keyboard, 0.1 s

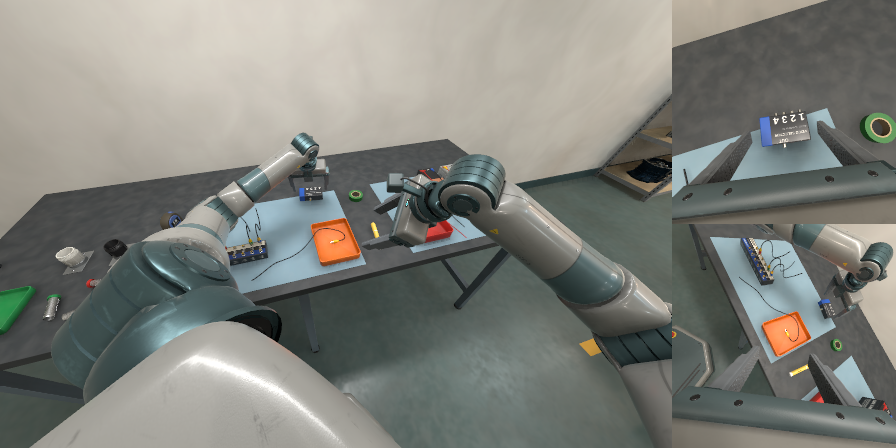R 94 400 378, -38 80 46, 35 -33 88, 90. L -109 570 772, -5 90 43, 99 0 10, 120. Camera 633, 0 72 70, 100 0 0

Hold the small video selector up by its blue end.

L> f9 w4
